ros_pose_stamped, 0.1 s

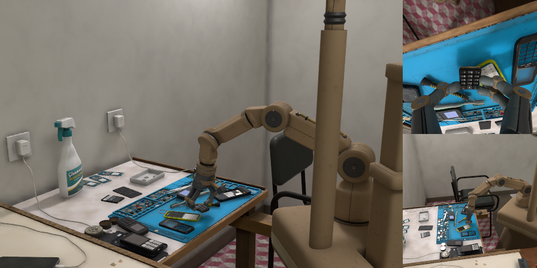R 325 356 30, 14 11 -98, -53 85 2, 26, tips 0 -21 108, 10 20 109, -10 17 109. Camera -961 580 614, 95 -17 -26, -18 -98 -1
pose: {position: {x: 0.3254, y: 0.3563, z: 0.0297}, orientation: {x: -0.273, y: 0.958, z: 0.036, w: 0.085}}
gripper: {position: 0.0258}
thumb: {thumb_x: 0.0000, thumb_y: -0.0214, thumb_z: 0.1080}
index: {index_x: 0.0097, index_y: 0.0203, index_z: 0.1085}
middle: {middle_x: -0.0097, middle_y: 0.0172, middle_z: 0.1087}

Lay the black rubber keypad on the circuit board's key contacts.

pose: {position: {x: 0.3226, y: 0.3676, z: 0.0286}, orientation: {x: -0.347, y: 0.933, z: 0.042, w: 0.079}}
gripper: {position: 0.0109}
thumb: {thumb_x: 0.0000, thumb_y: -0.0161, thumb_z: 0.1055}
index: {index_x: 0.0097, index_y: 0.0173, index_z: 0.1073}
middle: {middle_x: -0.0097, middle_y: 0.0127, middle_z: 0.1067}
